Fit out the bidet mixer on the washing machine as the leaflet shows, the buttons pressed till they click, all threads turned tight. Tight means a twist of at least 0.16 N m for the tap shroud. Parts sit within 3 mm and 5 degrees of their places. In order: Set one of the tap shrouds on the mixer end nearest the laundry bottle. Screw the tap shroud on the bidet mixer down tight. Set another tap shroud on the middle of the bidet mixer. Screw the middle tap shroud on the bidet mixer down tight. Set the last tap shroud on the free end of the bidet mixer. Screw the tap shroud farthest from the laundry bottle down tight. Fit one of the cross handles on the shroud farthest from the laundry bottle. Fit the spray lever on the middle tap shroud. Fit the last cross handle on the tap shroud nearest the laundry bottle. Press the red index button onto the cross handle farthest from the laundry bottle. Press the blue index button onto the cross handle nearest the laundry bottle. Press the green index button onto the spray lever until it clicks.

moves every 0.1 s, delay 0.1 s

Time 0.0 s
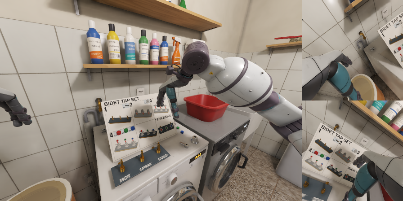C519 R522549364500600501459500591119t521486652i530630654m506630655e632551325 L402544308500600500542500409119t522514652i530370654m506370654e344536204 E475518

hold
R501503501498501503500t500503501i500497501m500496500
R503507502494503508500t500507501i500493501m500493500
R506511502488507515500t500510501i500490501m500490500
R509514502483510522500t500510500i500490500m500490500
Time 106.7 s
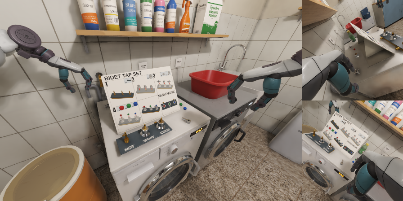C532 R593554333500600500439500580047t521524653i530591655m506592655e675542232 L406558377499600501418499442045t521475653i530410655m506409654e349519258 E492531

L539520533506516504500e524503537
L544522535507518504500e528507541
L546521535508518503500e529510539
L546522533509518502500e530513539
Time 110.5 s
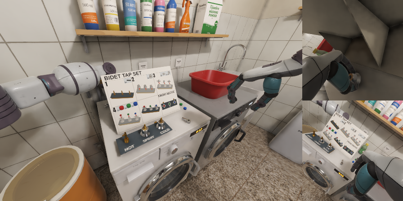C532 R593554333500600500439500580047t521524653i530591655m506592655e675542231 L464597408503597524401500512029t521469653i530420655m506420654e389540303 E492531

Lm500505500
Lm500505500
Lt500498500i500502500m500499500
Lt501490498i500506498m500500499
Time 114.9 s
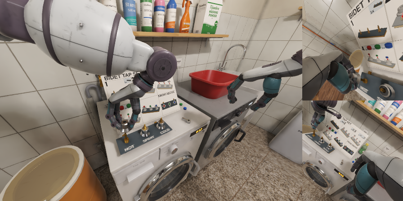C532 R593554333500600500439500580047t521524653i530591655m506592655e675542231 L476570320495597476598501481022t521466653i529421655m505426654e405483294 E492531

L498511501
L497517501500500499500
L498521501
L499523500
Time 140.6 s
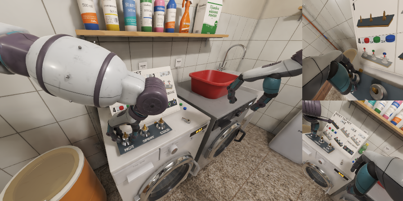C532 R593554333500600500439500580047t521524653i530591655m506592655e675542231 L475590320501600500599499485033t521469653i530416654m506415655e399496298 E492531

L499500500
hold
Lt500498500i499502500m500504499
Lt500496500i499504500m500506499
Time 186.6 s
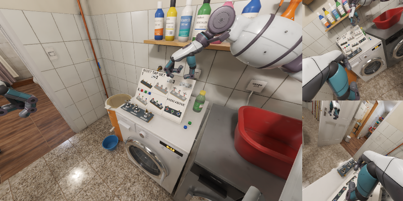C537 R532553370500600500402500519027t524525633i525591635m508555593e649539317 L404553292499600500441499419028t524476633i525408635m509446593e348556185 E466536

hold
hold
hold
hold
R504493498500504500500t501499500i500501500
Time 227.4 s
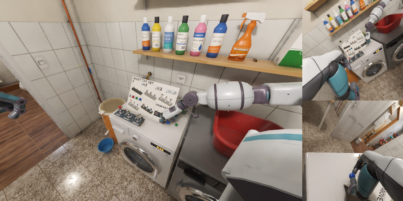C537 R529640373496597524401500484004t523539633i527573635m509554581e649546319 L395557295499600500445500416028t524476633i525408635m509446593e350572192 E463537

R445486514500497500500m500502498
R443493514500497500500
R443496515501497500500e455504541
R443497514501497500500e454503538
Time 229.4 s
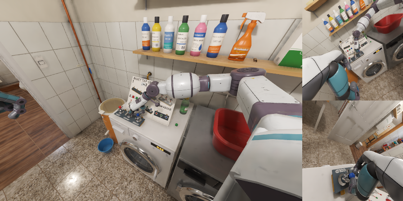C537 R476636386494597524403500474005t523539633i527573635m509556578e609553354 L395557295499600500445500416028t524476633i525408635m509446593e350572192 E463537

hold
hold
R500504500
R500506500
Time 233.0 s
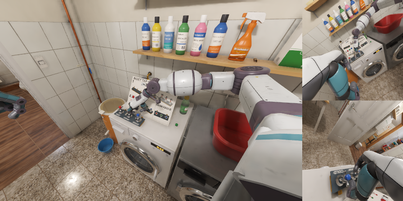C537 R478629385493597524404500474019t524531633i525586635m509554593e611551353 L395557295500600500445500416028t524476633i525408635m509446593e350572192 E463537

R523502481499496500500
R534507474500494500500
R544510468500493500500
R552512471500492500500
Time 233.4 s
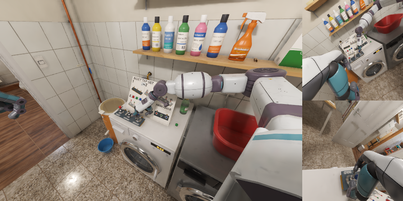C537 R489630376492597524406500467019t524531633i525586635m509554593e620551347 L395557295500600500445500416028t524476633i525408635m509446593e350572192 E463537

R558514476499491500500
R562515485499490500500
R563515493499490500500
R563515502499490499500
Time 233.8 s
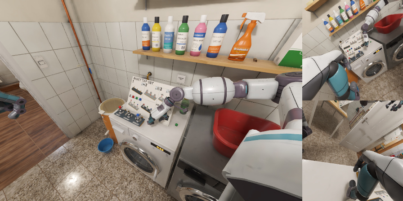C537 R514636367488597523411500455019t524531633i525586635m509554593e638549331 L395557295500600500445500416028t524476633i525408635m509446593e350572192 E463537

R562515510499490499500
R559514519499491500500e516496481
R553513524499492500500e510500487 Le500502502
R542511522499494499500
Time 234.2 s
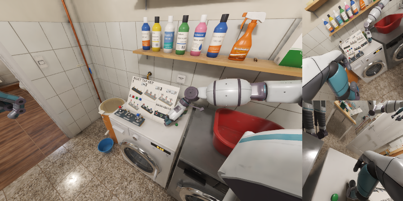C537 R540642371485597521418500443019t524531633i525586635m509554593e649545319 L395556295500600500445500416028t524476633i525408635m509446593e350571192 E463537

R529508518500496499500
R517513510
R507513505
R501509501
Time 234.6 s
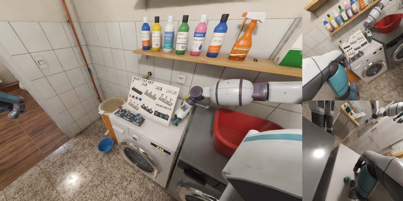C537 R551647377484597519421500439019t524531633i525586635m509554593e650546317 L395557295499600500445500416028t524476633i525408635m509446593e350572193 E463537

R500503500500500499500
hold
hold
R498507502
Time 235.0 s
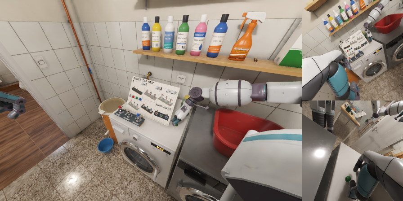C537 R551648377485597519421500438019t524531633i525586635m509554593e650546318 L395557295499600500445500416028t524476633i525408635m509446593e350572193 E463537

R496513503
R497516503
R499515502
R499513500500500501500
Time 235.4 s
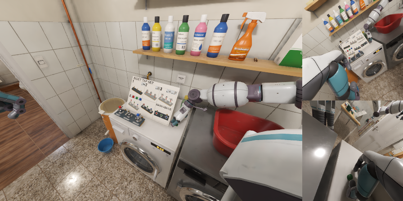C537 R550653378485597519421500438019t524531633i525586635m509554593e648547320 L395557295499600500445500416028t524476633i525408635m509446593e350572192 E463537

R500510500
R501505500
hold
Ri500500501
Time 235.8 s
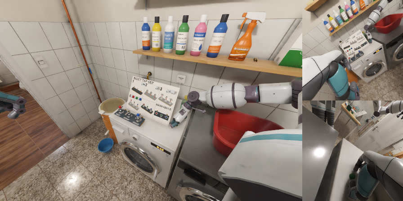C537 R550656379484597519421499438019t524531633i525586634m509554593e647548322 L395557295499600500445500416028t524476633i525408635m509446593e350572193 E463537

hold
Rt500501500i500499501
Rt500505500i500496501
hold
Ri500496500
Ri500496500
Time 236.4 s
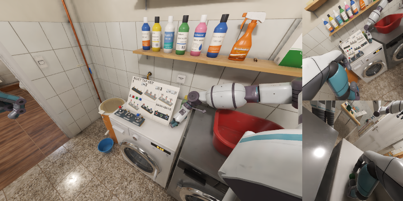C537 R550656379484597519421499438014t524534633i526583635m509554593e647548322 L395557295499600500445500416028t524476633i525408635m509446593e350572193 E463537

Rt500501500i500496500
Rt500501500i500496501
Rt500502500i500496501
Rt500503500i500496501
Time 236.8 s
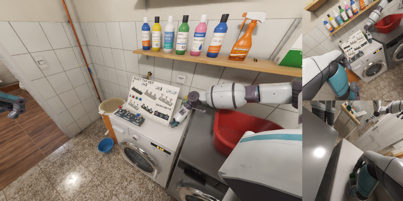C537 R550656378484597519421499438010t524536633i526579634m509554593e647548322 L395557295499600500445500416028t524476633i525408635m509446593e350572193 E463537

Rt500503500i500496501
Rt500498500i500500501
Rt501503498i501496498m500500498
Rt501508496i501492496m500500496
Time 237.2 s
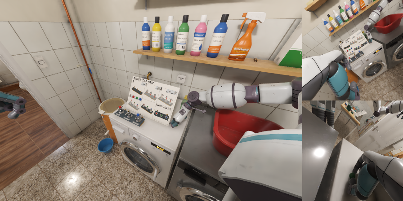C537 R550656378485597519421499438007t524538634i526577635m509554593e647548322 L395557295499600500445500416028t524476633i525408635m509446593e350572193 E463537

Rt501513494i502488494
R500500500i502490496m500500496
R500492500t502512496i502489496m500500496
R500482499500500499500m500500496
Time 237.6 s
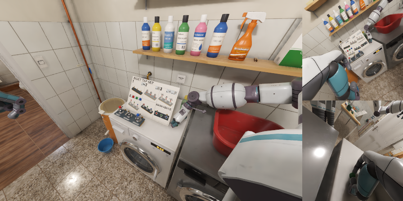C537 R550656378485597519421500438004t524540632i527574633m509554588e647548322 L395557295499600500445500416028t524476633i525408635m509446593e350572193 E463537

R497474496t502513495i502488495m500500496
R493471492m500500496
R488465485500501500500
R484459480m500500497
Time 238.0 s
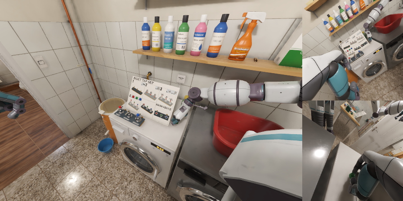C537 R548647377485597519421500439004t523540632i527574634m509554583e649546319 L395556295499600500445500416028t524476633i525408635m509446593e350572193 E463537

R479457478500502500500e508497489
R475460480500502500500t503513495m500501498e504501494
R467470488500503500500
R459482497499505500500
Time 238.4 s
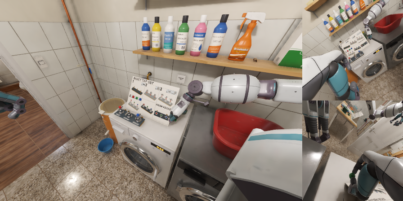C537 R540629368486597521419501441004t523540632i527574634m509555580e652545314 L395557295499600500445500416028t524476633i525408635m509446593e350572193 E463537

R448492506499506501500
R441498511499507501500
R438500512500508500500
R438500512501508500500
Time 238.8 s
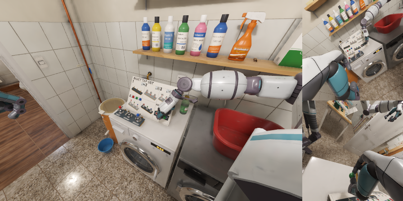C537 R519624369488597520414500448005t524540633i527574634m509555579e643547326 L395557295499600500445500416028t524476633i525408635m509446593e350572193 E463537

R438500512501508501500e457506539
R439501513501508501500e455504537
R440502518501508501500e452504535
R442506524501507501500e450505533
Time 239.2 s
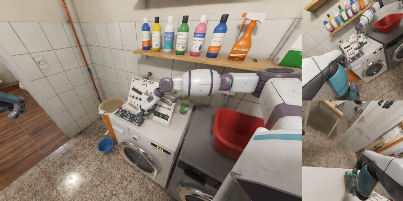C537 R492624375491597522409501459005t524540633i527574634m509555579e624550344 L395557295499600500445500416028t524476633i525408635m509446593e350572193 E463537

R445508531501507501500
R450512535501507500500
R456511535501506501500
R463510530501506501500e462504515
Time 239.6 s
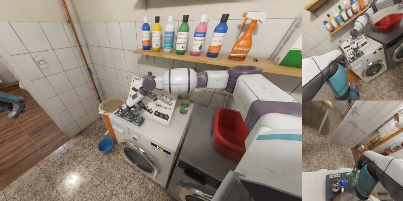C537 R469627387493597522405501469005t524540633i527574634m509555579e603552357 L395556295499600500445499416028t524476633i525408635m509446593e351572193 E463537

R475509522
R485507514502502501500
R495506506
hold
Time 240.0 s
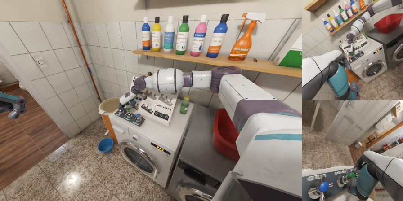C537 R457631397494597523403500474005t524540633i527574634m509555579e590554362 L395557295499600500445500416028t524476633i525408635m509446593e351572193 E463537

R501500501
hold
hold
hold
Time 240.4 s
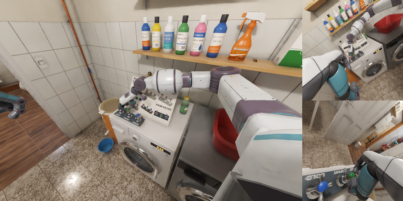C537 R457632398494597524403500474005t524540633i527574634m509555579e589555362 L395557295499600500445500416028t524476633i525408635m509446593e350572193 E463537

R501503501
R503506501
R502508501
R501507500
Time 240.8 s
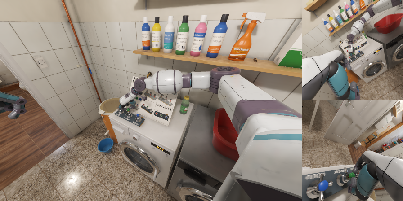C537 R457633398494597524403500474005t524540633i527574634m509555579e590555362 L395557295499600500445500416028t524476633i525408635m509446593e350572193 E463537

R500508500
R500508500
hold
hold
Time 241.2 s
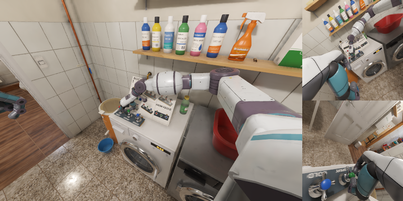C537 R457636398494597524403500474005t524540633i527574634m509555579e589557362 L395557295499600500445500416028t524476633i525408635m509446593e350572193 E463537

hold
R500504500
R500506500
R500508500
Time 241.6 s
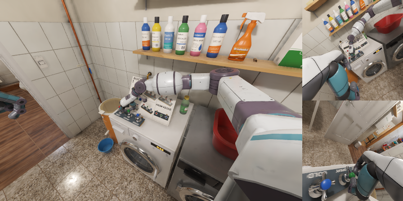C537 R457636398493597524403500474004t524540632i527574634m509555579e589557362 L395557295499600500445500416028t524476633i525408635m509446593e350572193 E463537

R500509500
R500509501
R500508501
R501504500
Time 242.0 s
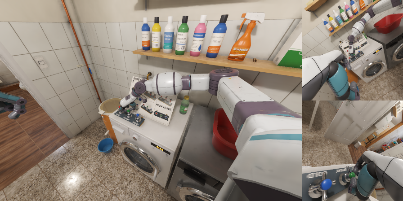C537 R457637398493597524403499474005t524540632i527574633m509555579e589557362 L395557295499600500445500416028t524476633i525408635m509446593e350572193 E463537

R501499500
R500496501500500499500
R500494501
Re499493501
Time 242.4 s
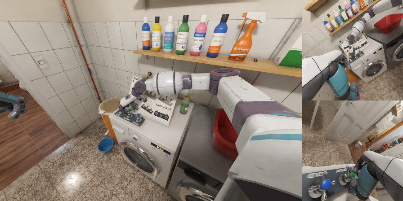C537 R457636398494597523403500474004t524540633i527574634m509555579e589557362 L395557295500600500445500416028t524476633i525408635m509446593e350572192 E463537

hold
Rt503514494i502487494m500501499
hold
Rt502510496i502490496
Rt501504498i501497498m500499500
R500499499t500500499i500501500m500499501
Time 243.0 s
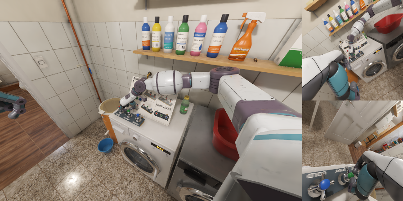C537 R457635398494597524403500474004t525541634i527574635m509556579e589555362 L395557295499600500445500416028t524476633i525408635m509446593e350572193 E463537

R500499499499500501500t500499500
R500498500t500498500i500501500
R501493500i500502500
R501487500500501499500t500497500i499504500m500500503
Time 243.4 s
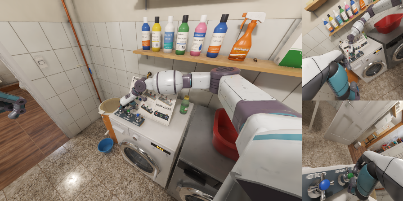C537 R457634398493597523403499474005t525539633i527575635m509555579e589555362 L395557295499600500445500416028t524476633i525408635m509446593e350572193 E463537

R503483498500503499500t500494500i499507500m500499507
R506483496499505500500t500491501i499510500m500499509
R512484493496509499500t500490501i499511500m500500508
R518485490493513499500t499490502i498511501m500500506
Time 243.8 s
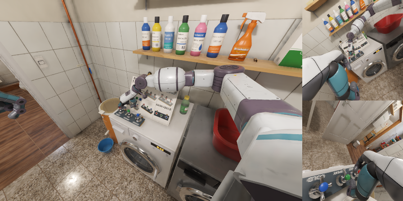C537 R459627397495597522402500480017t524532634i526584635m509554588e592553361 L395557295500600500445500416028t524476633i525408635m509446593e351572193 E463537

R526482486489520499500t498489507i497510507
R534479481487525499500t496491509i498506508m500500502
R539475478488530500500i499504506
R542474477490532501500i499503503e547489475
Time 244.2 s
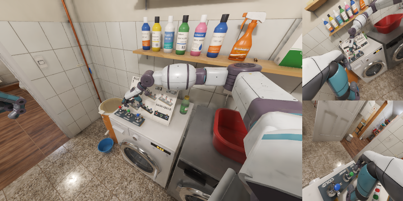C537 R472618389501600507401500512036t521519642i523596642m509554592e603549356 L395557295500600500445500416028t524476633i525408635m509446593e351572192 E463537

R539477478494530501500e543490475
R533480480498525501500e536493477
R524487485499519500500t502500500
R515490491500513499500
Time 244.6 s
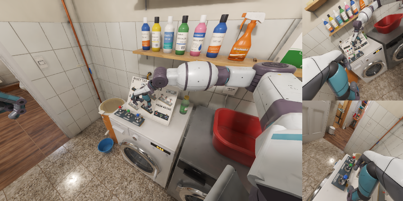C537 R487609380499600500414499551038t520518644i522599645m509554592e621545346 L395557295500600500445500416028t524476633i525408635m509446593e350572193 E463537

R507496496
hold
R500500501
hold
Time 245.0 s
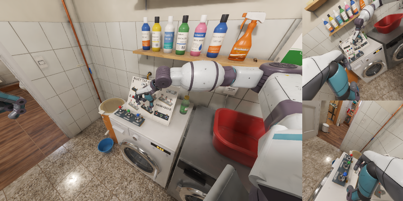C537 R490607378500600500418499557038t522518644i522599645m509554592e625545343 L395557295500600500445500416028t524476633i525408635m509446593e350572192 E463537

hold
hold
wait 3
R500500500500501500500
hold
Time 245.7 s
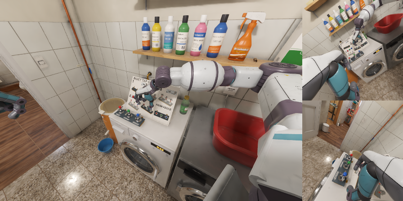C537 R490607378500600500418500557038t522518644i522599645m509554592e625545343 L395557295499600500445500416028t524476633i525408635m509446593e350572193 E463537

hold
hold
hold
hold
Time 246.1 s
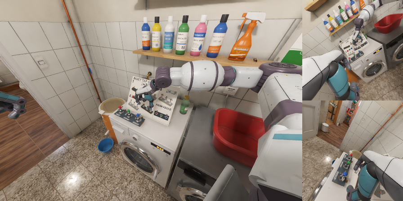C537 R490607378500600500419500558038t522518644i522599645m509554592e625545343 L395557295499600500445500416028t524476633i525408635m509446593e350572193 E463537

hold
hold
hold
hold
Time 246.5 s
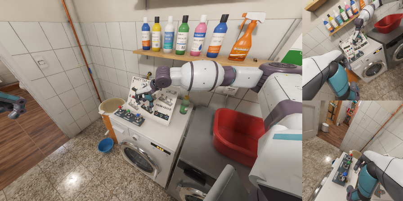C537 R490607378500600500419500558038t522518644i522599645m509554592e625545343 L395557295499600500445500416028t524476633i525408635m509446593e350572193 E463537

done
